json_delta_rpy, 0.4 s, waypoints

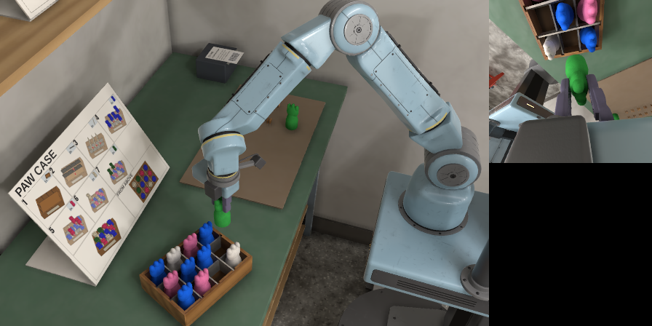R 511 252 985, -1 -1 -100, 93 -38 0, 23. Base. Camera 202 998 1866, 24 -69 -68, -94 -34 1

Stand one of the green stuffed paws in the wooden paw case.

{"arm": {"position": {"x": -0.9, "y": 20.8, "z": -8.9}, "rotation": {"roll": 0.0, "pitch": 0.0, "yaw": -1.0}, "grip": 0.25}, "base": {"forward": 0.0, "left": 0.2, "turn_left": 0.0}}
